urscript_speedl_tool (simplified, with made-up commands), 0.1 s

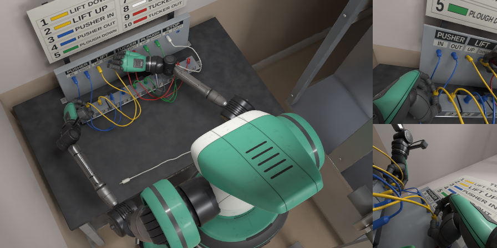R -199 1344 822, -82 48 30, -56 -73 -38, 2, tips 19 34 107, 19 57 108, 6 45 63, -10 43 56, -22 42 51. L -283 1427 685, 52 67 53, 71 1 -70, 2, tips 18 -34 107, 19 -58 108, 6 -45 63, -10 -43 55, -22 -42 51. Base. Camera 1492, 6 91 40, 100 -7 0

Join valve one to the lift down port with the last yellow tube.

right: speedl(in_tool([-0.007, 0.005, 0.000, 0.02, -0.27, -0.03]), a=5)
right: rq_move(255)
right: set_thumb([0.000, 0.000, 0.000])
right: set_index([0.000, 0.000, 0.000])
right: set_middle([0.000, 0.000, 0.000])
right: set_ring([0.000, 0.000, 0.000])
right: set_little([0.000, 0.000, 0.000])
left: speedl(in_tool([0.000, 0.000, 0.000, 0.00, 0.00, 0.00]), a=5)
left: rq_move(255)
left: set_thumb([0.000, 0.000, 0.000])
left: set_index([0.000, 0.000, 0.000])
left: set_middle([0.000, 0.000, 0.000])
left: set_ring([0.000, 0.000, 0.000])
left: set_little([0.000, 0.000, 0.000])
set_base([0.000, 0.000, 0.00])
